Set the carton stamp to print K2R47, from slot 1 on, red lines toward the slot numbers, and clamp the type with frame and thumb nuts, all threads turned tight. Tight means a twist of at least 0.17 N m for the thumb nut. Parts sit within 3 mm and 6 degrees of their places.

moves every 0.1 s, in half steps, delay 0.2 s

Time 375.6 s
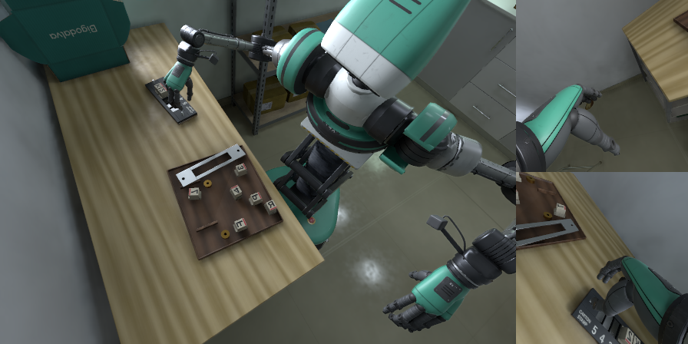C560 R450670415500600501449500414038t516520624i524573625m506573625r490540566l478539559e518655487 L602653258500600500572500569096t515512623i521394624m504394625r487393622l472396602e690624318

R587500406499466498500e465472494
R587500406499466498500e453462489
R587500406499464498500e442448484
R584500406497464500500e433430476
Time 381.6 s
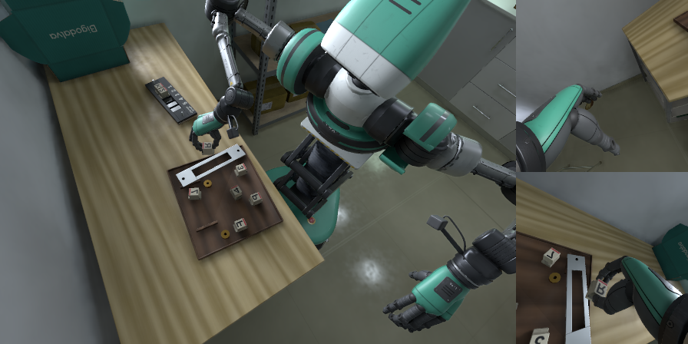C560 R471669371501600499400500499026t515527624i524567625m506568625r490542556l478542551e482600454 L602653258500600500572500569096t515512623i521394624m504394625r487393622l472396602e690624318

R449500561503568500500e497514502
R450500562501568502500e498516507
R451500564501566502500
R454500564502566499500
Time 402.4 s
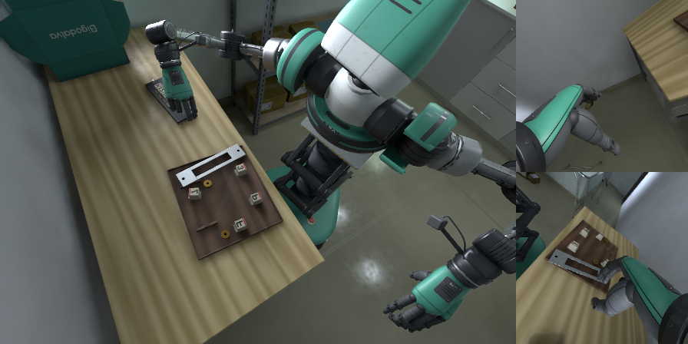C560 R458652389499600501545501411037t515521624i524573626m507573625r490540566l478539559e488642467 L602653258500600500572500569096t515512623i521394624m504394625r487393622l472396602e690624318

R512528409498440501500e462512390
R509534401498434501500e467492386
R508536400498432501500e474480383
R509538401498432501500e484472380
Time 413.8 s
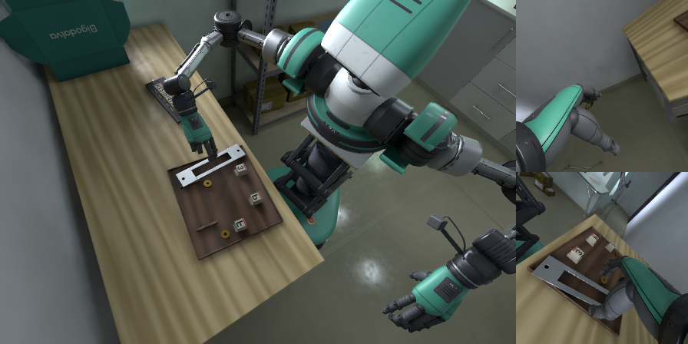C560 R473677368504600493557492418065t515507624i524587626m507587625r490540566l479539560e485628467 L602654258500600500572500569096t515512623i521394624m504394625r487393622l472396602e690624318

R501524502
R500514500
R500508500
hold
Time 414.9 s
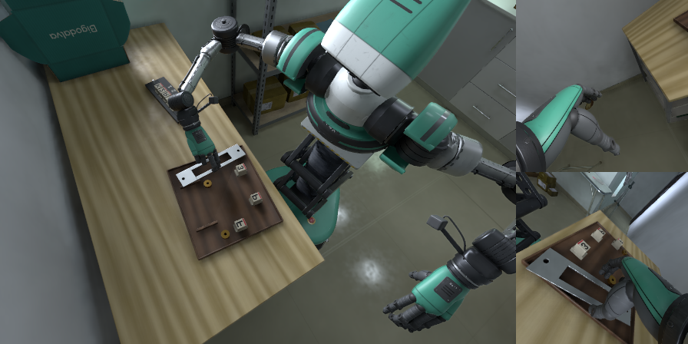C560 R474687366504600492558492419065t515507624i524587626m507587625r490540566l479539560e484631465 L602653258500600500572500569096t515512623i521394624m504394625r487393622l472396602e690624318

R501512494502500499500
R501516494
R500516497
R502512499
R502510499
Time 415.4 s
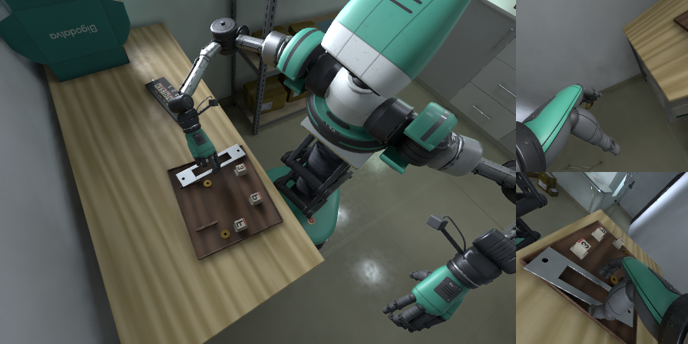C560 R475689365505600493559492419065t515507624i524587626m507587625r490540566l479539560e484632464 L602653258500600500572500569096t515512623i521394624m504394625r487393622l472396602e690624318

R502506499
R503504498
R503504495
R505502493
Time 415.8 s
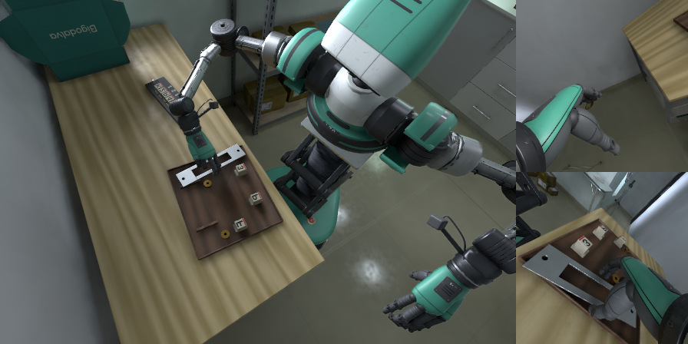C560 R475691365504600493558492419065t515507624i524587626m507587625r490540566l479539560e483633464 L602653258500600500572500569096t515512623i521394624m504394625r487393622l472396602e690624318

R505502493
R505502493
Rt501504501
hold
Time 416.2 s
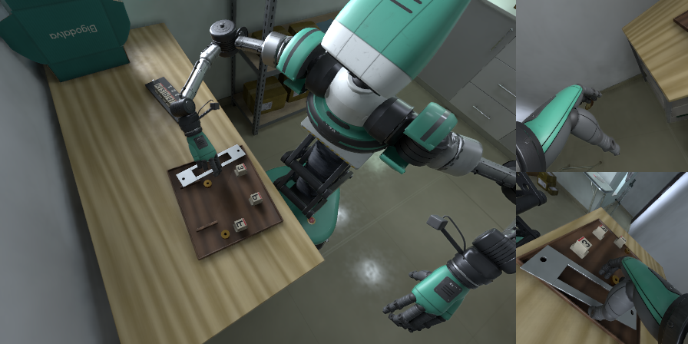C560 R476691364504600494558492419068t515504624i524587626m507587625r490540566l479539560e483633463 L602653258500600500572500569096t515512623i521394624m504394625r487393622l472396602e690624318

R500500503t501503501
R499500506t500502500
Rt500500499
hold
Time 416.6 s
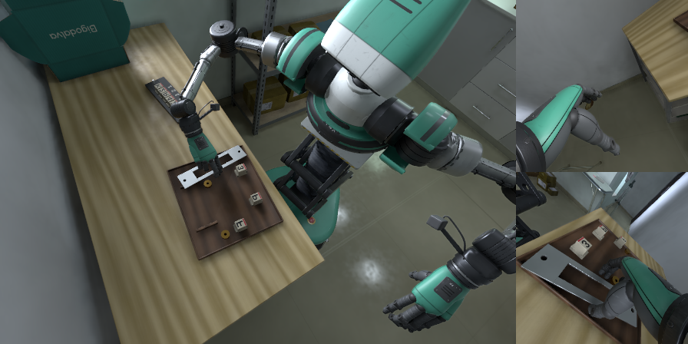C560 R476692364504600493558492419064t515508625i524587626m507587625r490540566l479539560e483633463 L602653258500600500572500569096t515512623i521394624m504394625r487393622l472396602e690624318

Rt499498500
hold
hold
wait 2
R505502503500498500500
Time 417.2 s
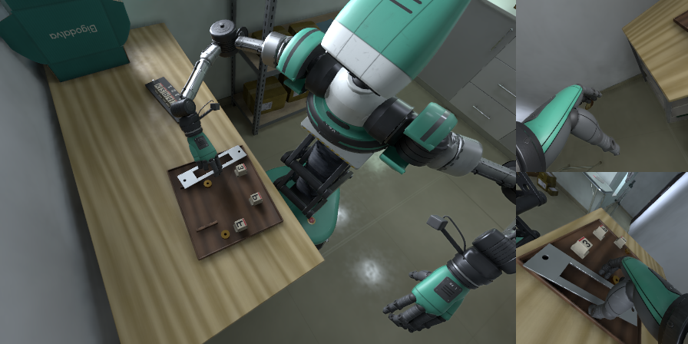C560 R476692364504600493558492419065t515506625i524587626m507587625r490540566l479539560e483633463 L602653258500600500572500569096t515512623i521394624m504394625r487393622l472396602e690624318

R510502503
R508504504500498500500
R505504503
R504502502
Rt501500500
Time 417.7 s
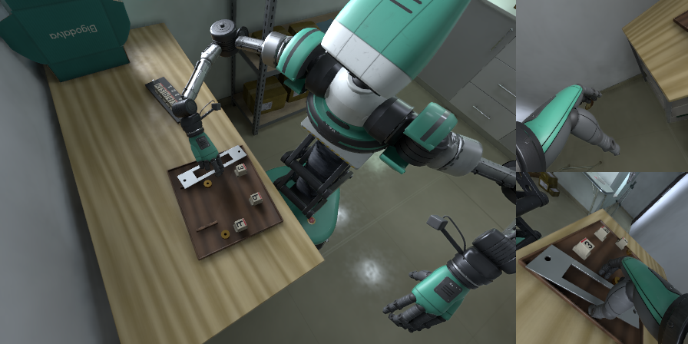C560 R477692365504600493559492420065t515507625i524587626m507587625r490540566l479539560e483633464 L602653258500600500572500569096t515512623i521394624m504394625r487393622l472396602e690624318

hold
Rt501502500i500498500m500497500
Rt500507500i500493500m500495500
Rt500504500i500491500
Rt500498500i500496500m500495500
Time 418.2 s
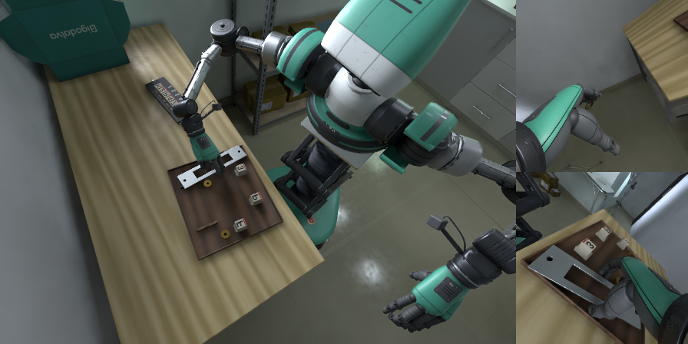C560 R478693365504600493560492420062t515508625i524586626m507585625r490540566l479539560e484633464 L602653258500600500572500569096t515512623i521394624m504394625r487393622l472396602e690624318

Rt500502500i500500499m499499500
Rt501510499i499499499m499498499r500500498l500501498
Rt501517498i499495499m500496499r500500497l501500497
Rt501515499i499493500m500495499r500500497l501500497
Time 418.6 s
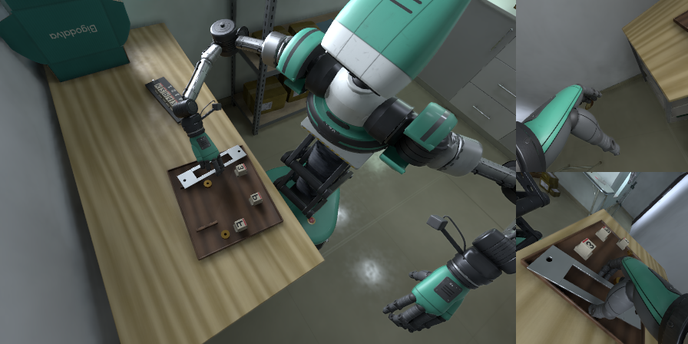C560 R478693365504600493560492420058t515508625i524582625m506582625r490540566l479539560e484633464 L602653258500600500572500569096t515512623i521394624m504394625r487393622l472396602e690624318

Rt500515499i500490500m500491499r500500497l501501497
Rt500514499r500500497l501500497
Rr500500497l500500498
Rt501516498i499492499m500493499r500500497l500500498
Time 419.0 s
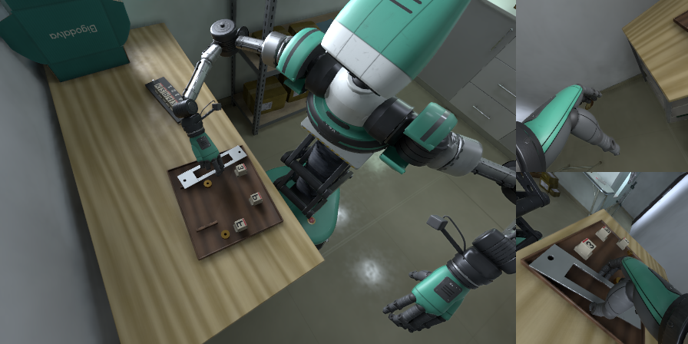C560 R478693365505600493560492420055t515511624i524582625m506582625r490540562l479540556e484633464 L602653258500600500572500569096t515512623i521394624m504394625r487393622l472396602e690624318

hold
R498496501r500501497l500501498
R500478500
R500454503
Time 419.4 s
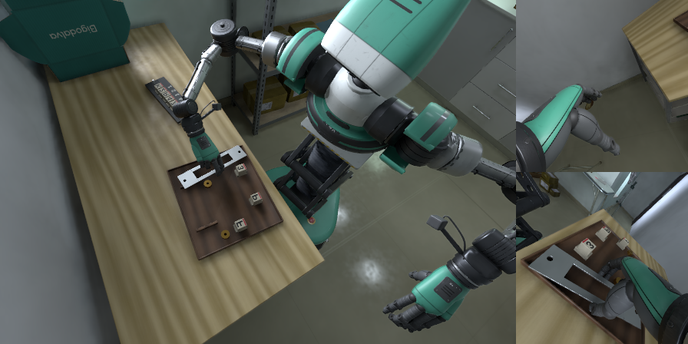C560 R478693365505600493560492420055t515511624i524581625m506581625r490540559l479540553e484633464 L602653258500600500572500569096t515512623i521394624m504394625r487393622l472396602e690624318

R495426509r499501499l500501499
R484408522500504500500
R467418552500520500500
R446442580501538502500t500516498r500502499l500501499
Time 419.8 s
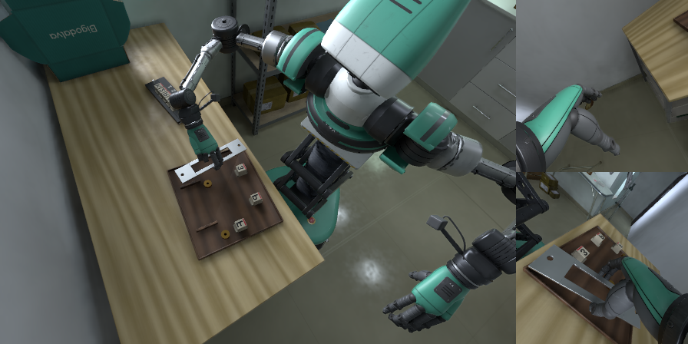C560 R476681366504600493559492420055t515511624i523581625m506581625r490541557l478541552e484631465 L602653258500600500572500569096t515512623i521394624m504394625r487393622l472396602e690624318

R433468599503552500500
R429486604502562499500e574450572
R428496602502566499500e573462560
R428498602504564499500e568464548
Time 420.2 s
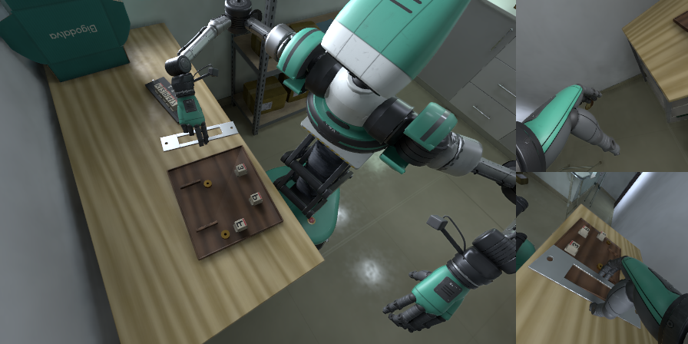C560 R464670384502600493532493405055t514511624i523581625m506581625r490543556l478542551e494620478 L602653258500600500572500569096t515512623i521394624m504394625r487393622l472396602e690624318

R426498604504564499500e561462536
R429502604504564499500
R426498604503566500500
R426498604503564500500
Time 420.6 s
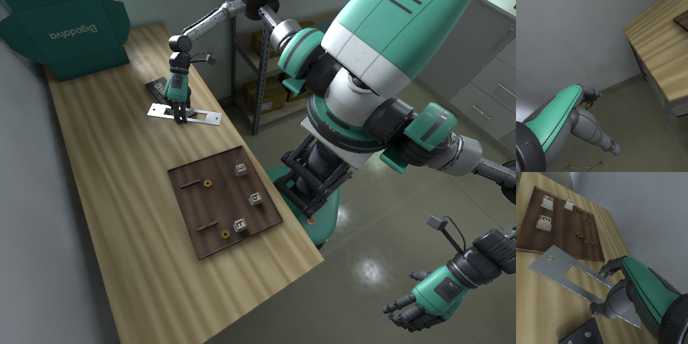C560 R449670407500600495483495402055t514511624i523581625m506581625r490543556l478542551e509612489 L602654258500600500572500569096t515512623i521394624m504394625r487393622l472396602e690624318

R429500604503564498500
R429504601503562498500
R435516592503546500500
R444530577503528500500
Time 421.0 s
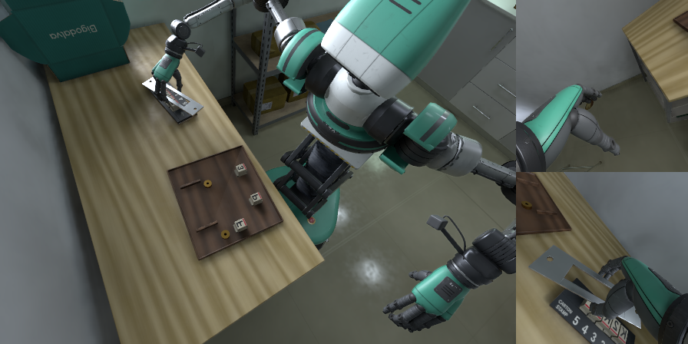C560 R433670430499600497438497421055t514511624i523581625m506581625r490543556l478542551e517605492 L602653258500600500572500569096t515512623i521394624m504394625r487393622l472396602e690624318

R466540547502514499500
R485542520
R497532502
R502518499
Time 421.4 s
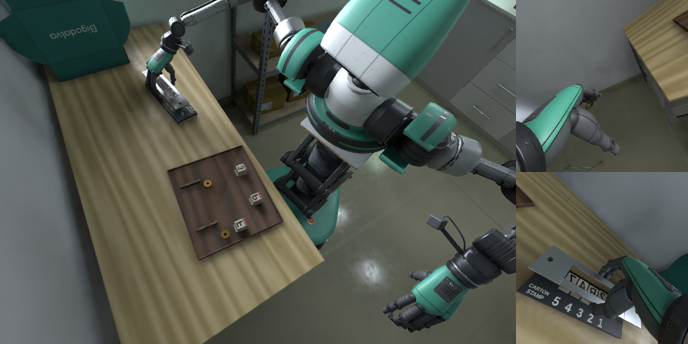C560 R423677444499600498424498435055t514511624i523581625m506581625r490543556l478542551e516605492 L602653258500600500572500569096t515512623i521394624m504394625r487393622l472396602e690624318

R502510499
hold
Rt502516498
R502500499
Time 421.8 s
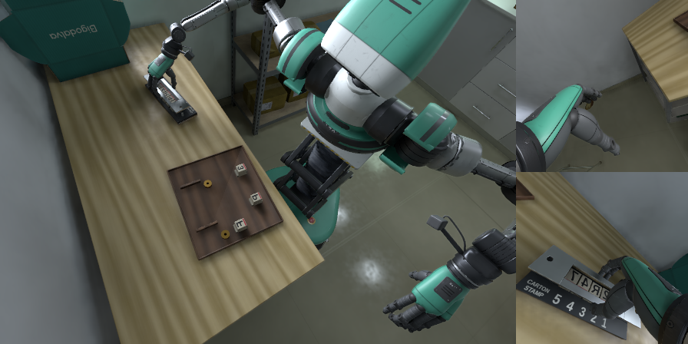C560 R423681444499600499424498434055t514511624i523581625m506581625r490543556l478542551e514607491 L602653258500600500572500569096t515512623i521394624m504394625r487393622l472396602e690624318

hold
R500498500
hold
hold
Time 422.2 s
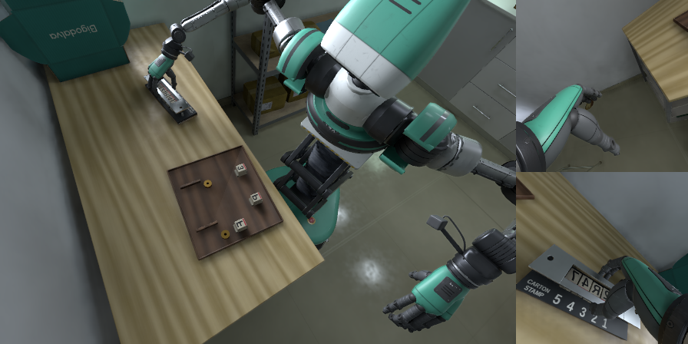C560 R423682444499600499425498434055t515511624i523581625m506581625r490543556l478542551e514607491 L602653258500600500572500569096t515512623i521394624m504394625r487393622l472396602e690624318

hold
R500504500500500503500
R502508499
R502510499500500503500
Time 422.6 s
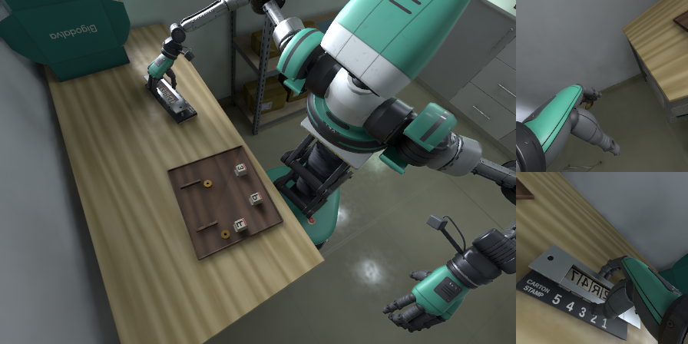C560 R423682444499600499425498434055t515511624i523581625m506581625r490543556l478542551e514607491 L602653258500600500572500569096t515512623i521394624m504394625r487393622l472396602e690624318

R500510500
R500508500
R500508500
R500508500
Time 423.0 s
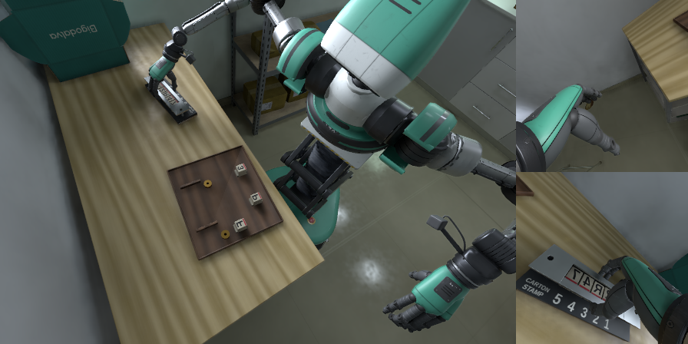C560 R423684444497600498425497434055t515511624i523581625m506581625r490543556l478542551e514607491 L602653258500600500572500569096t515512623i521394624m504394625r487393622l472396602e690624318

R501508502
R501508502
R500508500
R500508500t500515499m500492498
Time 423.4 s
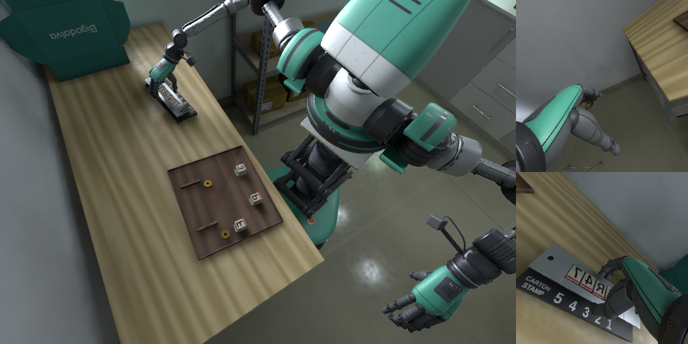C560 R423687444497600498425497434055t515511624i523581625m506581625r490543556l478542551e514608491 L602653258500600500572500569096t515512623i521394624m504394625r487393622l472396602e690624318

R500508500
R500508500
R500508500
R500508500
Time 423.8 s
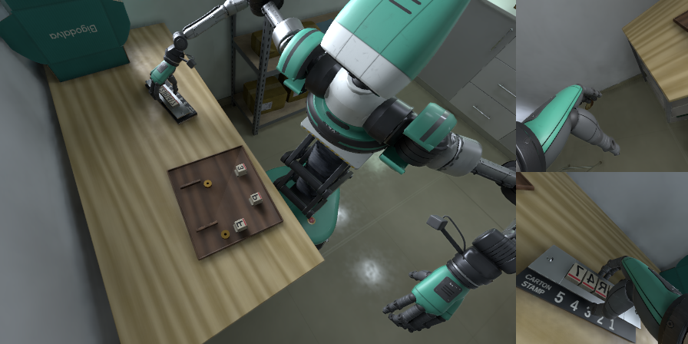C560 R423689444497600498425497434055t515510624i523581625m507581625r490543556l478542551e513608491 L602653258500600500572500569096t515512623i521394624m504394625r487393622l472396602e690624318

R500498500
hold
R500498500
hold
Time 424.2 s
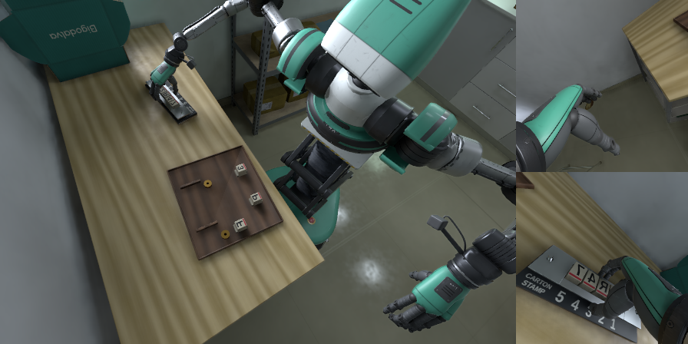C560 R423689444497600499425497434055t515510624i523581625m507581625r490543556l478542551e512609491 L602654258500600500572500569096t515512623i521394624m504394625r487393622l472396602e690624318

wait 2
R500500500t501514499i500494500m500494499
Rt500506500i500497500m500498500
Rt500499500i500501500m500501500
Rm500501500
Rt500498500i500502500m500501500
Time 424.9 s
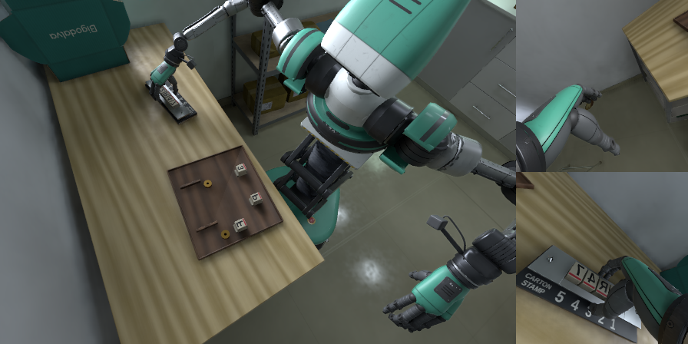C560 R423689444497600498425497434056t515510624i524581625m507581625r490543556l478542551e513609491 L602653258500600500572500569096t515512623i521394624m504394625r487393622l472396602e690624318

Rt500498500i500502500m500502500
Rt500495500i500504500m500504500
Rt500495500
Rt500495500
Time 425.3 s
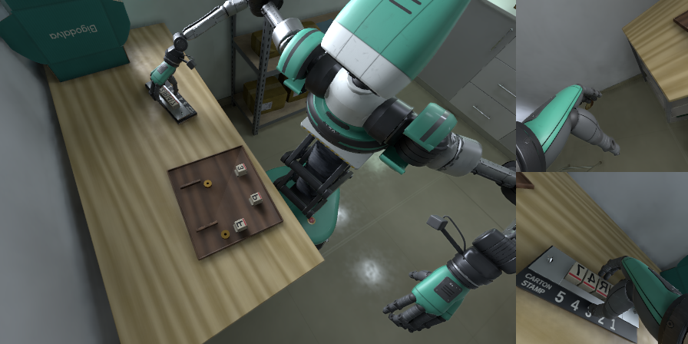C560 R423689444497600498425497434060t515508624i524583625m507583625r490543556l478542551e513609491 L602653258500600500572500569096t515512623i521394624m504394625r487393622l472396602e690624318

hold
R500498500
R501482502
R502460499t501500500i500498500m500498500r500497509l501497507
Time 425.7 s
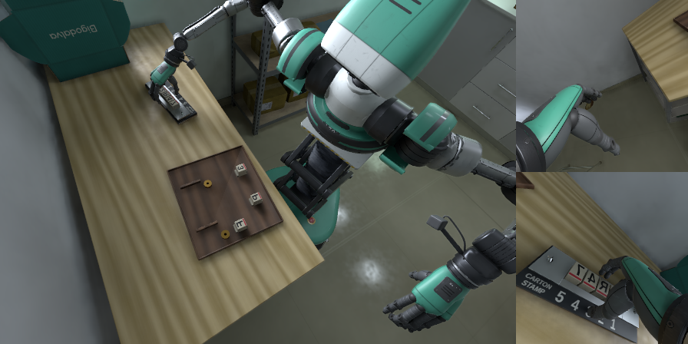C560 R423689444497600498425497434068t514503625i524586625m507586625r490543556l478542551e513609491 L602653258500600500572500569096t515512623i521394624m504394625r487393622l472396602e690624318

R507434487t501507500i500493500m500493500r500497510l501497509
R517416469500498500500t500511500i500488500m500488500
R535428437t500511500i500488500m500488500
R548452406t500511500i500495500m500495500
